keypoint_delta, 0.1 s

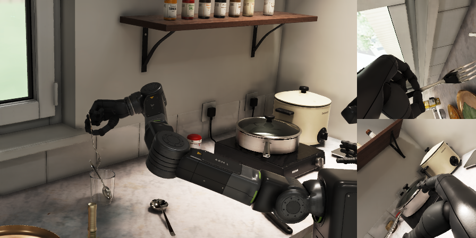R 572 566 1565, -92 -3 38, 38 -18 91, 96, tips 15 -12 123, 21 106 124, 4 106 125, -13 107 122, -28 104 102. L -237 498 1425, -52 50 -69, 82 7 -57, 0, tips 18 -35 107, 20 -52 108, 7 -45 63, -10 -43 56, -22 -42 51. Camera 740, 2 29 96, 100 -6 0

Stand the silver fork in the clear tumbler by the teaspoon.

R500500500 L507503510512499493504499497t501492496i500504498m500500500r500499500l500500500
